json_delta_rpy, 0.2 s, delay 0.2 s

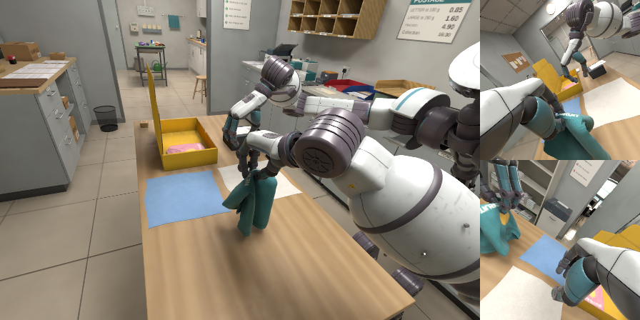R 779 -330 177, 1 0 -100, 100 1 1, 31, tips 22 32 153, 30 84 155, 6 84 155. L 853 -91 206, 7 -31 -95, -21 93 -32, 0, tips 22 -51 151, 31 -71 154, 6 -68 153. Base. Camera 1088 315 525, -37 -77 -52, -92 39 7

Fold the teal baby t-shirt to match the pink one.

{"left": {"position": {"x": 2.6, "y": 2.0, "z": 9.6}, "rotation": {"roll": -0.4, "pitch": 0.0, "yaw": 5.2}}}
